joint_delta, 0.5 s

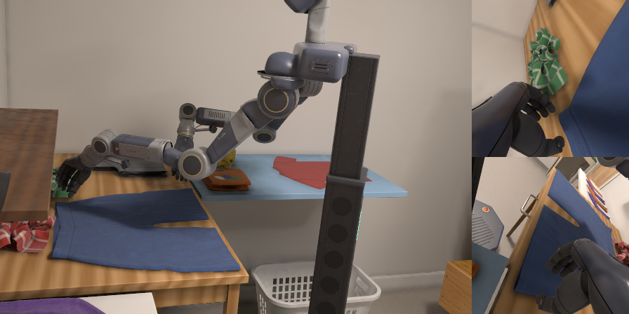R joints 39 46 -64 71 77 -92 -93, 468 -140 886, 7 3 -100, -39 92 0, 40, tips 15 20 124, 21 74 125, 4 74 125, -12 75 122, -28 77 109. L joints 5 48 -10 41 20 -44 -59, 733 195 883, 34 32 -88, -70 72 -1, 40, tips 15 -20 124, 21 -74 125, 4 -74 125, -12 -75 122, -28 -77 109. Torso joints 654. Base. Camera -187 1600 1493, 25 -93 -27, -96 -28 9

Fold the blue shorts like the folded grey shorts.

R484495487495504484440501t500499500i500500500m500501500r500500500l500500500 L503540501417547542418501t500501500i500500500m500499500r500500500l500501500 B500500500
